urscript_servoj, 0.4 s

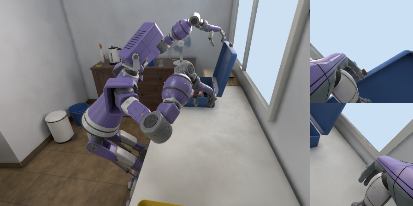R joints 117 67 -55 126 78 -91 46, 471 -221 222, 0 0 -100, 99 17 0, 47, tips 15 16 124, 21 78 125, 4 78 125, -12 77 122. L joints 148 37 -76 62 79 -72 17, 692 234 420, 31 -5 -95, -94 15 -31, 48, tips 15 -16 125, 21 -78 125, 4 -78 125, -13 -79 121. Torso joints 340. Base. Camera 228 -999 690, 0 87 -49, 100 -4 -7
servoj([2.0482, 1.1625, -0.9654, 2.2038, 1.3682, -1.5805, 0.8086]) # right
rq_move(130) # right
set_thumb([0.015, 0.016, 0.124]) # right
set_index([0.021, 0.078, 0.125]) # right
set_middle([0.004, 0.078, 0.125]) # right
set_ring([-0.012, 0.077, 0.122]) # right
servoj([2.5839, 0.6531, -1.3291, 1.0735, 1.3784, -1.2639, 0.2902]) # left
rq_move(128) # left
set_thumb([0.015, -0.016, 0.125]) # left
set_index([0.021, -0.078, 0.125]) # left
set_middle([0.004, -0.078, 0.125]) # left
set_ring([-0.013, -0.079, 0.121]) # left
set_torso([0.340])
set_base([0.000, 0.000, 0.0000])

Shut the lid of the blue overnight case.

servoj([2.0485, 1.1622, -0.9651, 2.2041, 1.3691, -1.5807, 0.8093]) # right
servoj([2.5759, 0.5210, -1.2821, 0.7649, 1.4170, -1.1997, 0.0600]) # left
set_thumb([0.015, -0.015, 0.125]) # left
set_base([0.000, 0.000, 0.0001])
